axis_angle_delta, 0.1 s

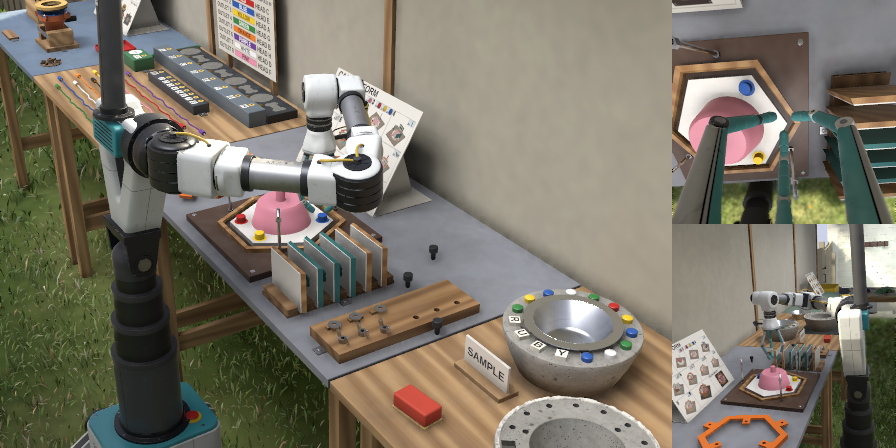R 428 -155 111, -1 -1 -100, -59 -81 1, 26, tips 0 -19 199, 17 10 199, -18 10 200. Base. Camera -640 -1871 1138, 48 74 -47, 84 -55 -1

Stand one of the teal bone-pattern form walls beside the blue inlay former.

position: -4.1 -5.6 2.1; rotation: -0.01 -0.01 -1.00 24.0; gripper: 2.7; thumb: 0.0 -0.1 0.0; index: 0.1 0.1 0.0; middle: 0.0 0.0 -0.1
base: 0.0 0.0 0.0
